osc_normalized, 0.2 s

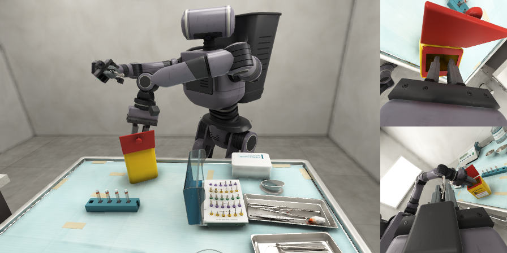R 558 -3 342, -2 100 -3, 78 0 -62, 14. L 598 231 128, 34 0 -94, 90 -29 33, 22. Camera 820 861 435, -53 -76 -37, -80 60 -7

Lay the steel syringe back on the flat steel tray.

[0.000, 0.000, 0.000, 0.000, 0.000, 0.000, 1.00, -0.036, -0.010, 0.192, 0.041, -0.026, -0.115, 0.47]
